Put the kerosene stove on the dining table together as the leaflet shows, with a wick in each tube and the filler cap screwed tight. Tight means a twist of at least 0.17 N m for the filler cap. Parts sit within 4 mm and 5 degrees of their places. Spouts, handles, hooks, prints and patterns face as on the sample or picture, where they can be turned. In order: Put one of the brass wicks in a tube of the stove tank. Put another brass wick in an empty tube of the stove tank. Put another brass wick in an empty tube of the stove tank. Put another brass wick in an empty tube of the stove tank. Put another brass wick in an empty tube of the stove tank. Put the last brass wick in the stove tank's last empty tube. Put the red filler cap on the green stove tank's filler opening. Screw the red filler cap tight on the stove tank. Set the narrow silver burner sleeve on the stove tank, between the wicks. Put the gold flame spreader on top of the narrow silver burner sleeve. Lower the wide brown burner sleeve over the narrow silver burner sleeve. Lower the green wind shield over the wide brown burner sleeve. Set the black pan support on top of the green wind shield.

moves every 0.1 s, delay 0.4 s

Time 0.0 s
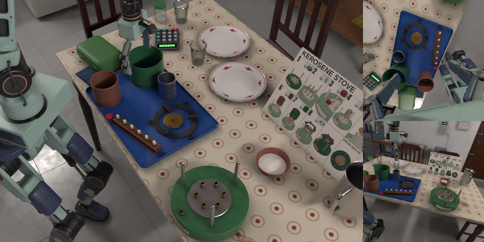C550 R455724512499600500463499407138e381616484

hold
B502498500
B506492500
B511484500
B516476500
B520471500
B522469500
B522469500
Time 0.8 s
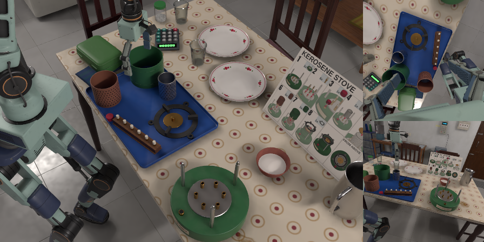C550 R456724508499600499463499407138e382616480

B520470500
B517475500
B514481500
B509488500
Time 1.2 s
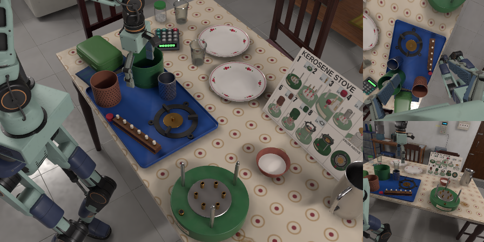C550 R459724495499600500463499407138e385616469

hold
hold
hold
hold
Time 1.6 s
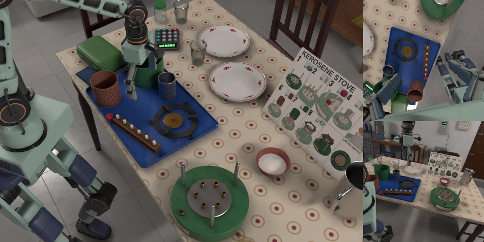C550 R462724482499600500463500407138e388616455

hold
hold
R501495499
R501494497
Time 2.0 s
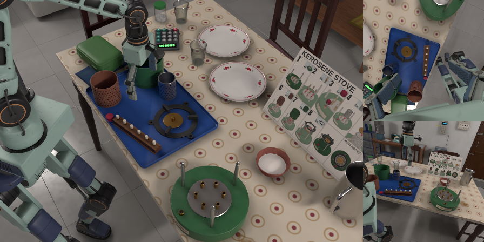C550 R462724482499600500463499407138e388616454

R503507493
R504527490500500500460
R505542489500500500460
R505550488500500500460
R505553488500500499460
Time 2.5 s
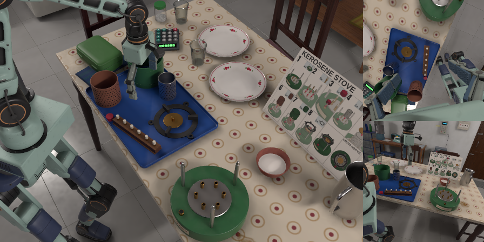C550 R463723481500600500463500407138e388616454

R504554489500500499460
R504554491500500499460
R504553492500500499460
R503553493500500499460
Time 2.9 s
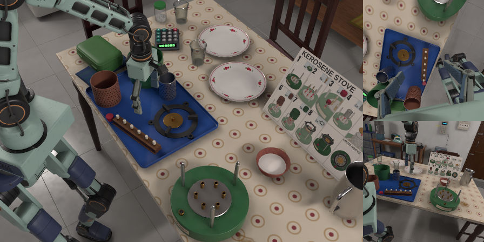C550 R465741476499600500463499407105e399620458

R502549495500500499474
R501538497
R500526499
R500512500
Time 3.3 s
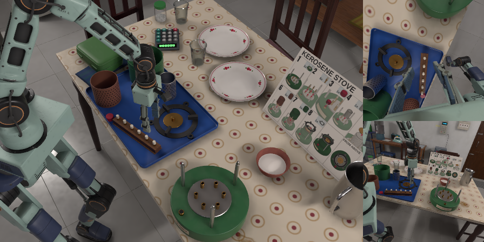C550 R466765472499600500463499407047e414628463

R500503500
hold
hold
R499509500
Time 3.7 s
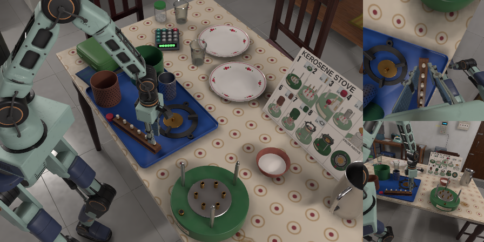C550 R467779471500600500463500407028e421634464

R498517500
R499518499
R500513500
R500507500
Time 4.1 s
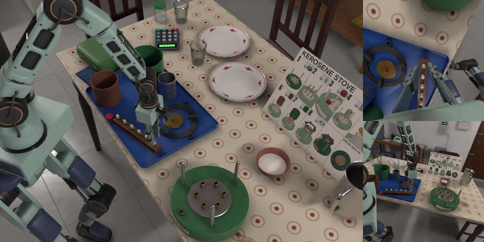C550 R467780471500600500463500407028e422634465

hold
hold
R500500500500500500478
hold
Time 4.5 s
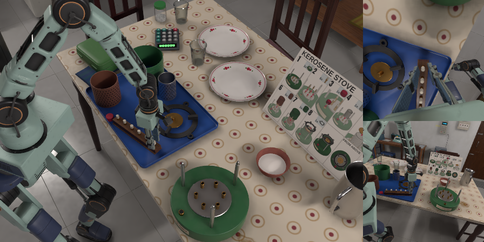C550 R466787471500600500463500407028e426638465

hold
hold
hold
hold
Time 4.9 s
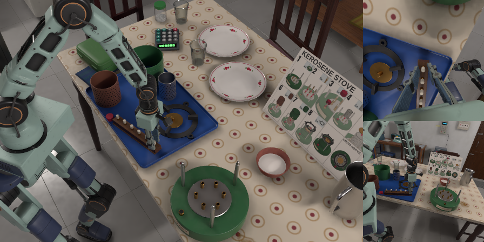C550 R466787471500600500463500407023e427639465

R500498500
R500489500
R500478499
R501465498
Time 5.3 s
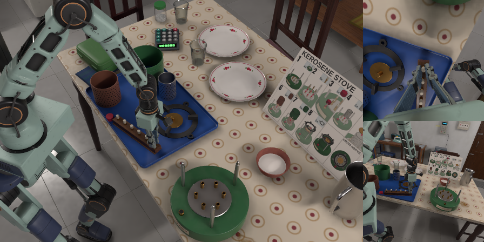C550 R466787471500600500463500407011e427639465

R504457495
R510454487
R517456477
R523461470
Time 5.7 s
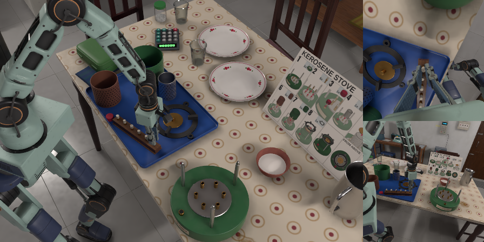C550 R466781471500600500463500407011e423636465

R526466466
R528470463
R529474462e507502489
R531478460e511505490
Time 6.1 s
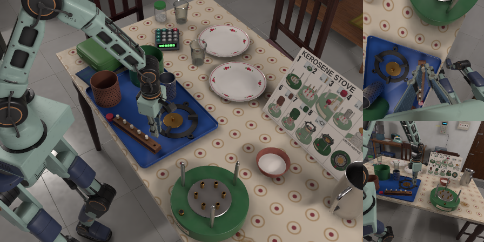C550 R473759462500600500463500407011e412626457

R532481459
R531485458
R532488457
R533492456
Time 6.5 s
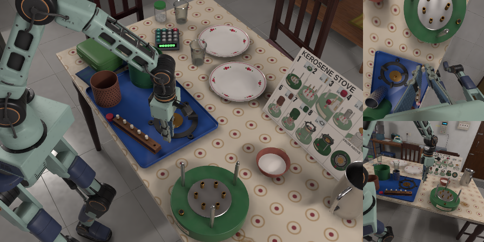C550 R486748446500600500463500407011e415626451

R534496457
R533502458
R532508458
R531517459
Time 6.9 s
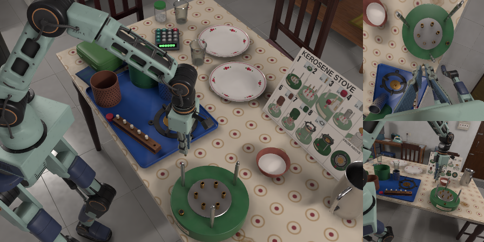C550 R498742430500600500463500407011e421630446

R528526464
R522536472
R515542482
R507537491499500499500
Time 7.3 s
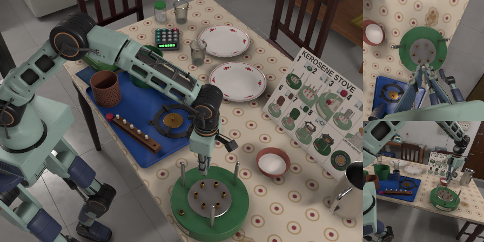C550 R514745410499600501463500407011e436645435

R502527498
R500513501
R500504501
hold
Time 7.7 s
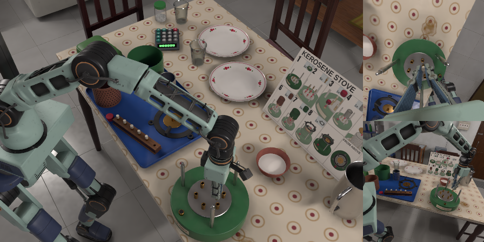C550 R521761401499600500463500407011e445658429

hold
R502504501
R503508502
R502511502
R501517501
